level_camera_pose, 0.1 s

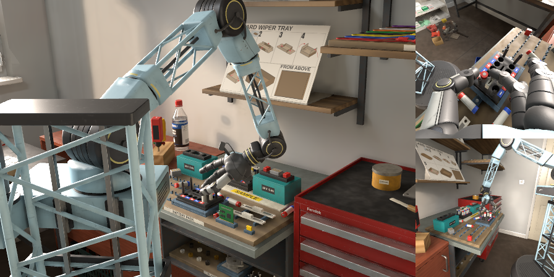R -34 668 1532, -81 58 9, 9 -2 100, 20, tips 0 -23 175, 30 98 176, 0 19 178, -30 95 176. Base. Camera 1633, -1 31 95, 100 4 0
R492667633419558509509498600020t500500500i500500500m500500500r500500500 B500500500

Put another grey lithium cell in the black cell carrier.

R492666633419558508509498600022t500499500i500515490m500502500r500517490
